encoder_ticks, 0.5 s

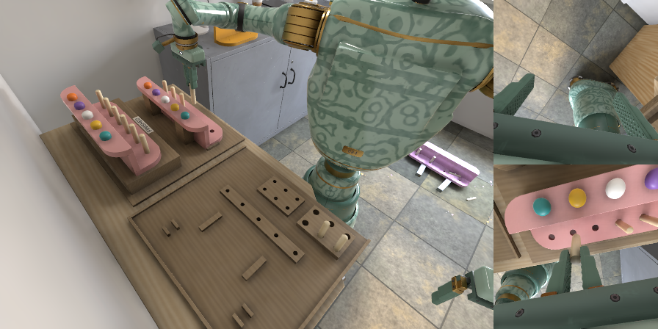R joints 116 129 -96 125 135 -134 67, 171 -549 192, 1 1 -100, -36 -93 -1, 14. L joints 76 49 -74 95 114 -112 81, 497 278 111, 0 0 -100, 0 -100 0, 110. Torso joints 367. Base. Camera 797 -83 638, -63 -25 -74, -42 91 5
3372,3515,960,3473,3587,528,2811,14,2909,2603,1205,3127,3341,775,2965,110,367,0,0,2048

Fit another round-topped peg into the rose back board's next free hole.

3484,3609,821,3391,3406,566,2626,0,2909,2603,1205,3126,3341,775,2964,110,367,0,0,2048
